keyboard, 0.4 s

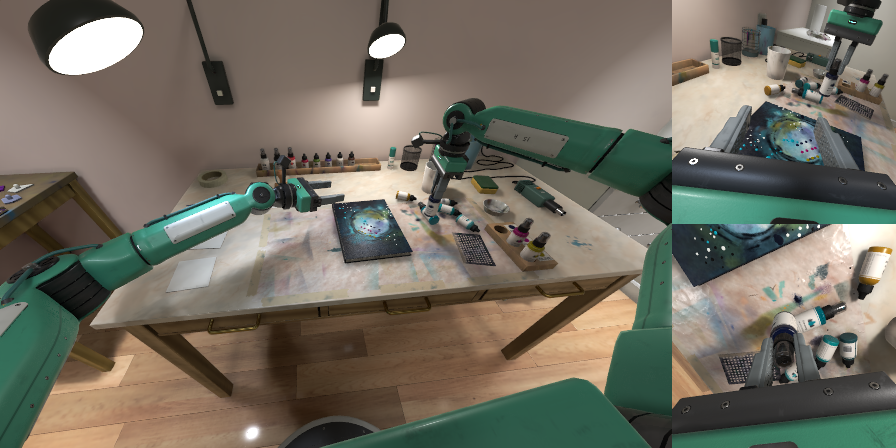R 298 364 560, -1 100 0, 5 0 100, 22. L -8 355 554, 88 17 45, 46 -2 -89, 72. Base. Camera 496, 0 66 75, 100 0 0

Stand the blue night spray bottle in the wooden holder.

R> d93 s19 x22
